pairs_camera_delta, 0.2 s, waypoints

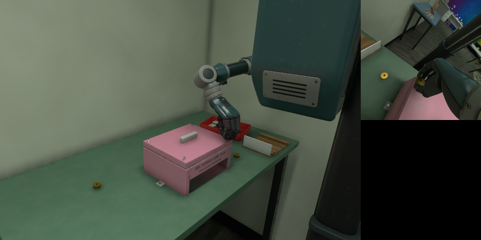R 171 50 941, -3 93 37, 75 26 -61, 19, tips 15 31 124, 21 65 125, 4 66 125, -12 60 121, -28 61 110. Camera 1322, 3 -93 -36

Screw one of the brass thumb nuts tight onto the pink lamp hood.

position x=+0 y=-1 z=+0 rotation rx=-0.4 ry=+9.8 rz=+3.8 grip=-18 thumb thumb_x=+2 thumb_y=+19 thumb_z=-7 index index_x=-1 index_y=-12 index_z=-3 middle middle_x=+0 middle_y=-6 middle_z=-2 ring ring_x=+0 ring_y=+1 ring_z=+0 little little_x=+0 little_y=+2 little_z=+0
